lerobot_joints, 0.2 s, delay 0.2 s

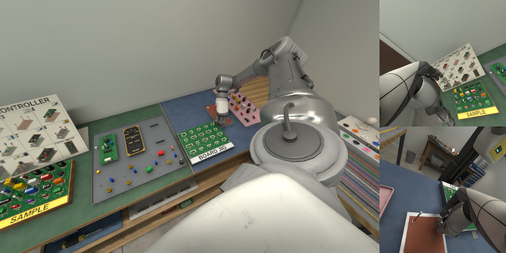R joints 67 78 -121 62 -34 81 15, 437 -561 27, -3 3 -100, -72 70 4, 10, tips 15 32 134, 17 68 135, 7 48 77, -10 44 70. L joints 52 73 -16 126 73 -100 54, 579 344 417, 0 0 -100, -100 0 0, 104, tips 9 10 133, 25 -112 135, 6 -113 135, -11 -113 131. Torso joints 820. Base. Head -39 48. Camera 116 -51 636, 51 -42 -75, -63 -77 0
{"right_j1.pos": 67.2, "right_j2.pos": 78.0, "right_j3.pos": -121.4, "right_j4.pos": 62.4, "right_j5.pos": -33.5, "right_j6.pos": 80.9, "right_j7.pos": 15.0, "right_grip.pos": 9, "right_thumb_x.pos": 15.5, "right_thumb_y.pos": 32.1, "right_thumb_z.pos": 134.3, "right_index_x.pos": 16.7, "right_index_y.pos": 68.5, "right_index_z.pos": 135.4, "right_middle_x.pos": 7.0, "right_middle_y.pos": 47.6, "right_middle_z.pos": 76.6, "right_ring_x.pos": -10.5, "right_ring_y.pos": 43.8, "right_ring_z.pos": 70.4, "left_j1.pos": 52.2, "left_j2.pos": 73.5, "left_j3.pos": -16.1, "left_j4.pos": 126.3, "left_j5.pos": 73.5, "left_j6.pos": -99.8, "left_j7.pos": 53.9, "left_grip.pos": 100, "left_thumb_x.pos": 8.8, "left_thumb_y.pos": 9.9, "left_thumb_z.pos": 133.1, "left_index_x.pos": 24.9, "left_index_y.pos": -112.5, "left_index_z.pos": 134.8, "left_middle_x.pos": 6.5, "left_middle_y.pos": -112.6, "left_middle_z.pos": 135.3, "left_ring_x.pos": -11.4, "left_ring_y.pos": -113.3, "left_ring_z.pos": 131.3, "t1.pos": 819.7, "forward.pos": 0.0, "left.pos": 0.0, "turn_left.pos": 0.0, "pan.pos": -39.3, "tilt.pos": 48.3}

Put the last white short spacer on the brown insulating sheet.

{"right_j1.pos": 71.0, "right_j2.pos": 81.4, "right_j3.pos": -120.9, "right_j4.pos": 66.0, "right_j5.pos": -35.4, "right_j6.pos": 82.9, "right_j7.pos": 18.2, "right_grip.pos": 10, "right_thumb_x.pos": 15.1, "right_thumb_y.pos": 31.9, "right_thumb_z.pos": 134.2, "right_index_x.pos": 16.1, "right_index_y.pos": 68.5, "right_index_z.pos": 135.4, "right_middle_x.pos": 7.0, "right_middle_y.pos": 47.6, "right_middle_z.pos": 79.2, "right_ring_x.pos": -10.5, "right_ring_y.pos": 43.8, "right_ring_z.pos": 70.9, "left_j1.pos": 52.2, "left_j2.pos": 73.5, "left_j3.pos": -16.0, "left_j4.pos": 126.3, "left_j5.pos": 73.5, "left_j6.pos": -99.8, "left_j7.pos": 53.9, "left_grip.pos": 100, "left_thumb_x.pos": 8.8, "left_thumb_y.pos": 9.9, "left_thumb_z.pos": 133.1, "left_index_x.pos": 24.9, "left_index_y.pos": -112.5, "left_index_z.pos": 134.8, "left_middle_x.pos": 6.5, "left_middle_y.pos": -112.6, "left_middle_z.pos": 135.3, "left_ring_x.pos": -11.4, "left_ring_y.pos": -113.3, "left_ring_z.pos": 131.3, "t1.pos": 819.7, "forward.pos": 0.0, "left.pos": -0.1, "turn_left.pos": 0.0, "pan.pos": -39.2, "tilt.pos": 48.3}
